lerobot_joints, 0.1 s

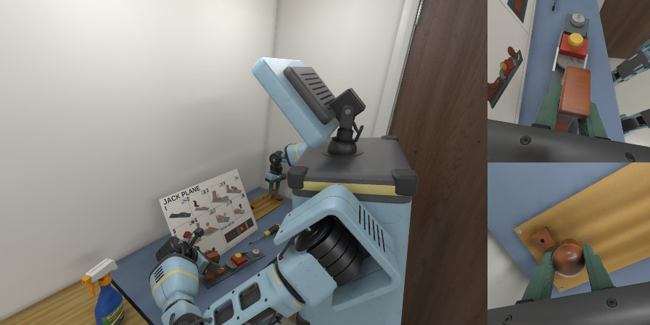R joints 67 83 -81 75 -88 66 -156, 350 -649 64, 0 0 -100, 53 85 0, 36. L joints 51 26 -58 88 -85 76 -74, 378 18 68, -35 -69 -64, -89 45 0, 22. Torso joints 508. Base. Camera 20 701 760, 34 -87 -36, -92 -38 6
{"right_j1.pos": 67.0, "right_j2.pos": 82.6, "right_j3.pos": -80.9, "right_j4.pos": 75.1, "right_j5.pos": -88.1, "right_j6.pos": 66.2, "right_j7.pos": -156.4, "right_grip.pos": 33, "left_j1.pos": 50.9, "left_j2.pos": 26.1, "left_j3.pos": -57.7, "left_j4.pos": 88.1, "left_j5.pos": -85.1, "left_j6.pos": 75.7, "left_j7.pos": -73.8, "left_grip.pos": 20, "t1.pos": 507.9, "forward.pos": 0.0, "left.pos": 0.0, "turn_left.pos": 0.0}

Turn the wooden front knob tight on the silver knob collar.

{"right_j1.pos": 67.3, "right_j2.pos": 86.4, "right_j3.pos": -80.3, "right_j4.pos": 84.7, "right_j5.pos": -90.1, "right_j6.pos": 67.3, "right_j7.pos": -152.9, "right_grip.pos": 25, "left_j1.pos": 50.9, "left_j2.pos": 26.2, "left_j3.pos": -57.6, "left_j4.pos": 88.3, "left_j5.pos": -85.0, "left_j6.pos": 75.6, "left_j7.pos": -73.7, "left_grip.pos": 15, "t1.pos": 508.2, "forward.pos": 0.0, "left.pos": 0.0, "turn_left.pos": 0.0}
